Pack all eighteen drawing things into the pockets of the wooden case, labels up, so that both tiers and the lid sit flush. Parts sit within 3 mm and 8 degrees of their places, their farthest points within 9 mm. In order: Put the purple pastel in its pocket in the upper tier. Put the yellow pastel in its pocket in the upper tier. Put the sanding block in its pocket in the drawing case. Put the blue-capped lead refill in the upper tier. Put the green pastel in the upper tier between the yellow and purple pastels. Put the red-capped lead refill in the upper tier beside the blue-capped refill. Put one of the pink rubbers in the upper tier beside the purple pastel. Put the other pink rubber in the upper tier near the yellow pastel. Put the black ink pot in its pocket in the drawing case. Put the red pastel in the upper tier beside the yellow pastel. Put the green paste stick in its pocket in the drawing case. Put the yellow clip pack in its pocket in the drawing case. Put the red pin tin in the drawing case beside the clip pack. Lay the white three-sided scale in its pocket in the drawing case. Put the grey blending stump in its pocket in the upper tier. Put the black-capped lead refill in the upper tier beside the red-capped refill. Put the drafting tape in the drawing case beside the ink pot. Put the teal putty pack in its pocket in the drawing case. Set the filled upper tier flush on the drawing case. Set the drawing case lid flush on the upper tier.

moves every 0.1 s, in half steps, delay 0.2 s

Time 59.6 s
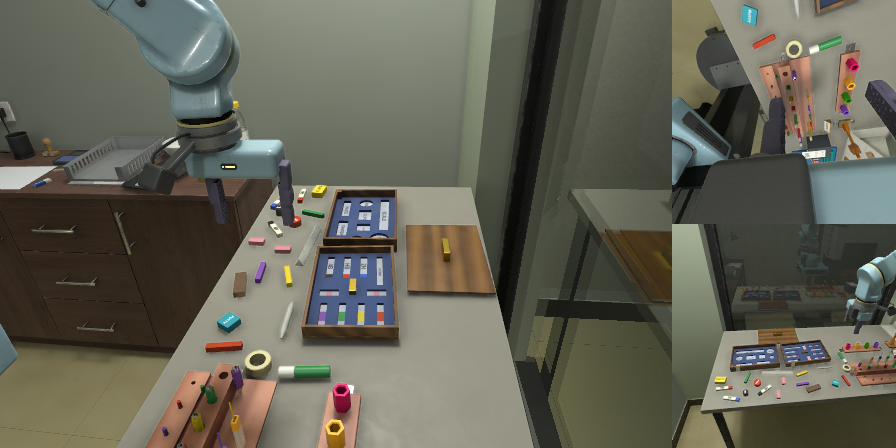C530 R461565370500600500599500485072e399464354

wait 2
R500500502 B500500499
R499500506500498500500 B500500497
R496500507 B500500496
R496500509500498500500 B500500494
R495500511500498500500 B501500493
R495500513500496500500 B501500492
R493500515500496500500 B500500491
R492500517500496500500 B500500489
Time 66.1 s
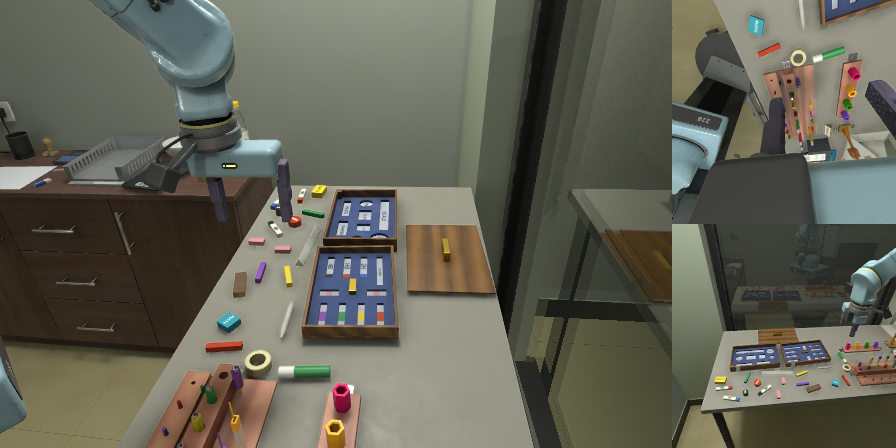C530 R460568375501600500599499487072e405461349

R491552575500496500460
R490556578500496500460
R491558575500496500460
R490560573499496498460
R491562570499496498470
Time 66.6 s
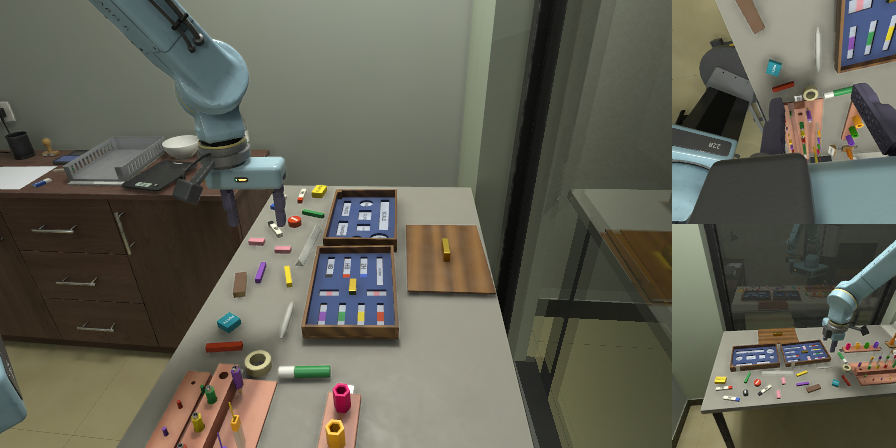C530 R457581395500600500599500490053e413468361

R492566568502496499500
R493568561502496499500
R493566547500496500500
R495560533
R498546519
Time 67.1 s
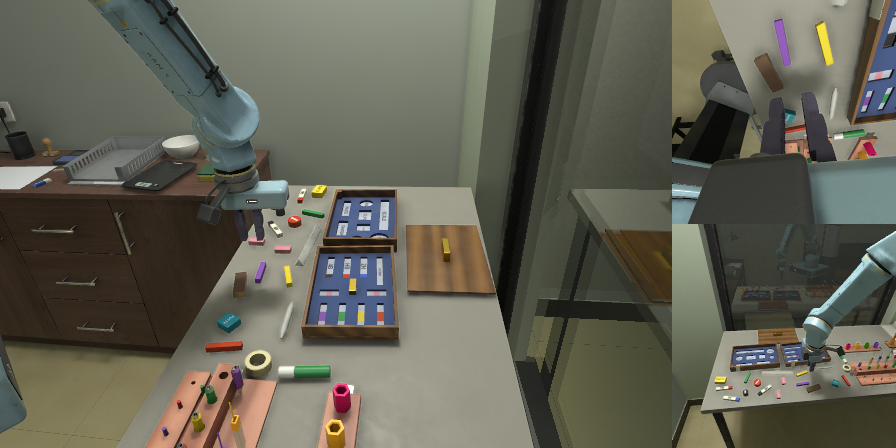C530 R455597412501600500600499493017e421481377

R499532507
R499516503
R500504500
hold
hold
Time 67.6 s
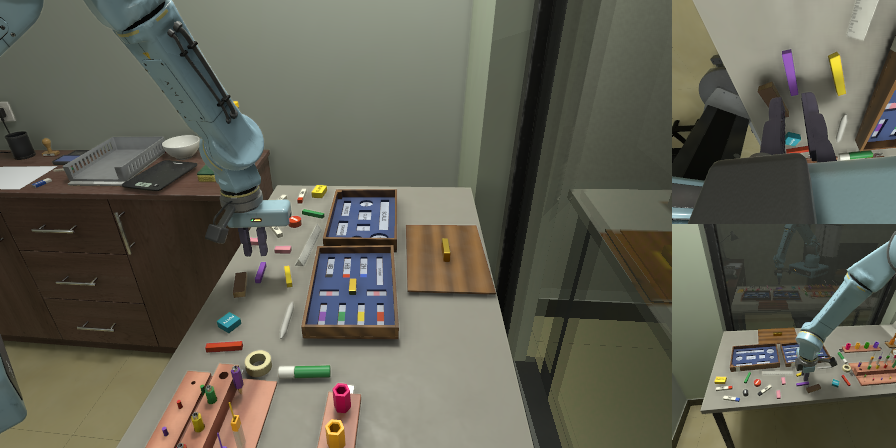C530 R454609417501600500600499494017e424489384

R503512501
R503526503
R503538503
R502540504502502499500
R501534502
R500524500500500500500
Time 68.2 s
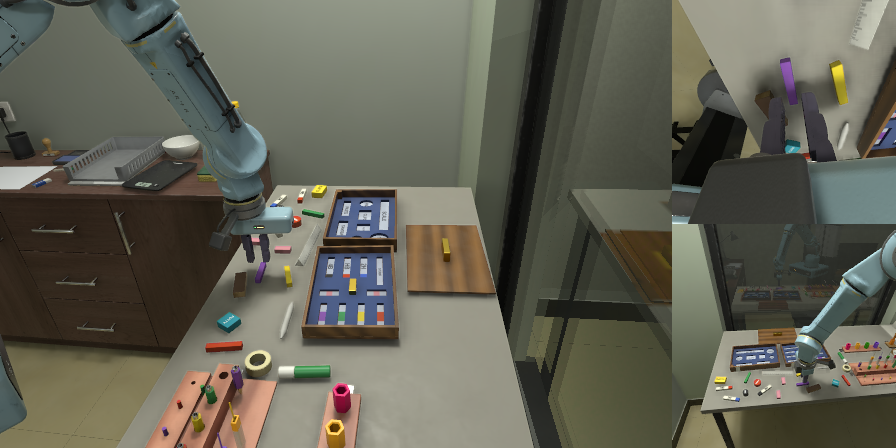C530 R455613417501600500600499494017e426493386

R500512500
R500506500
hold
hold
R500500500500500500491
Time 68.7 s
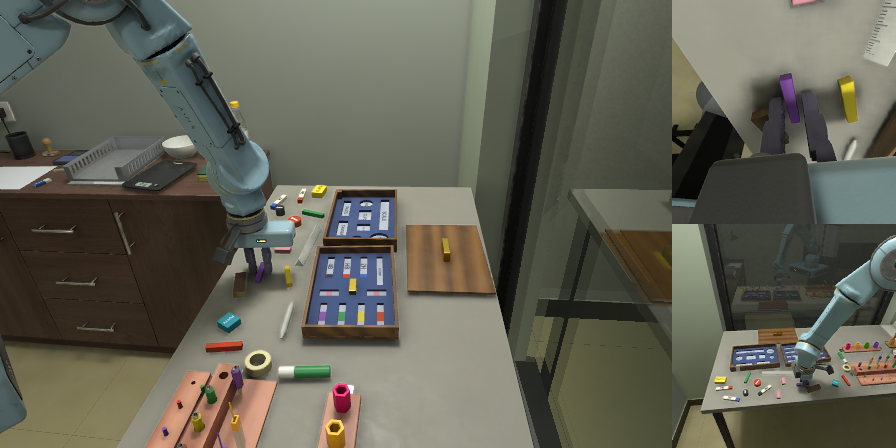C530 R455619417501600501600499494017e428497388

hold
hold
hold
R500498500
R502486499500500500497
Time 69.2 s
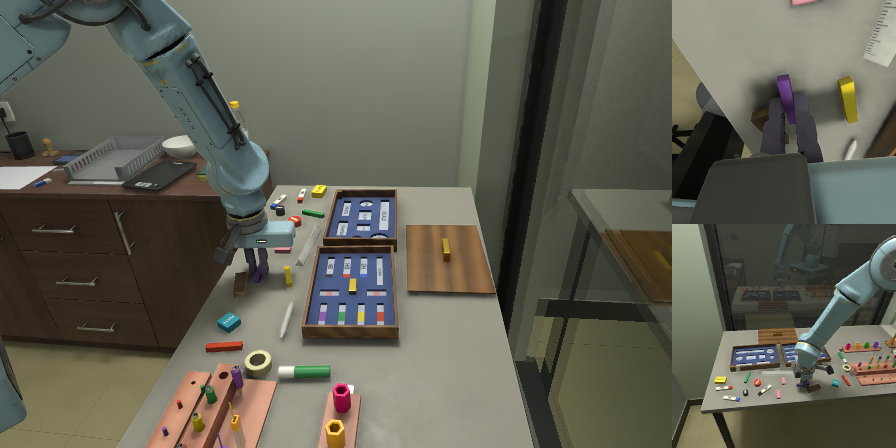C530 R455619417501600501600499494010e428497388

R503474497
R511462486
R525456473
R542464452
R557478436
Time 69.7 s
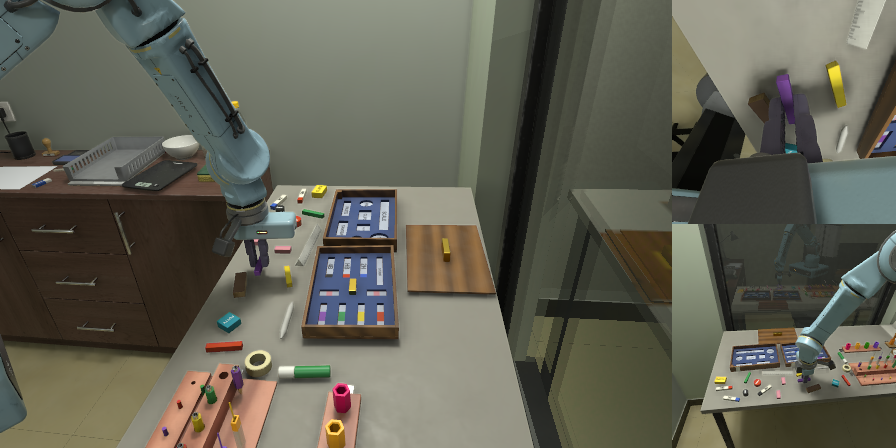C530 R456614416501600501600499494009e427494385

R565490430500502500500
R566496428
R564502429
R562504429
R553510438
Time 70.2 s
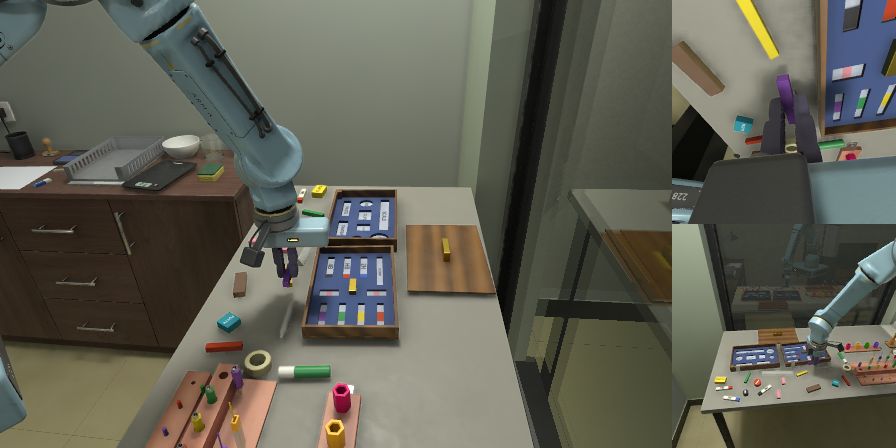C530 R473608397501600500600499493009e434491370

R545516450
R529522471
R511522486
R503514497
hold
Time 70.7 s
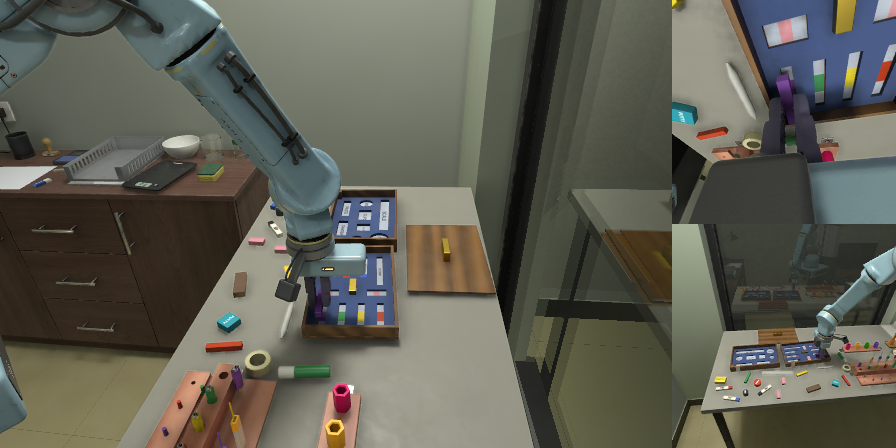C530 R485612384501600500600499493009e441497360

hold
hold
R502506499500502500500
R501510497
R501512497
R500510500
